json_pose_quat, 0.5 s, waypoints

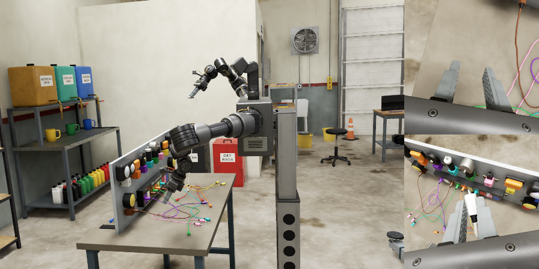R 456 -376 1435, 61 35 -71, 50 -87 0, 14. L 478 319 983, 50 0 -87, 0 -100 0, 33. Base. Camera 23 1906 1584, 16 -97 -17, -99 -15 -5
{"right": {"position": [0.456, -0.376, 1.435], "rotation": [0.099, -0.893, -0.240, -0.369], "gripper": 0.014}, "left": {"position": [0.478, 0.319, 0.983], "rotation": [0.000, -0.966, 0.000, -0.258], "gripper": 0.033}, "base": [0.000, 0.000, 0.000]}

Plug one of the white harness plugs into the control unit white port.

{"right": {"position": [0.456, -0.348, 1.503], "rotation": [0.099, -0.892, -0.240, -0.369], "gripper": 0.008}, "left": {"position": [0.478, 0.319, 0.984]}}
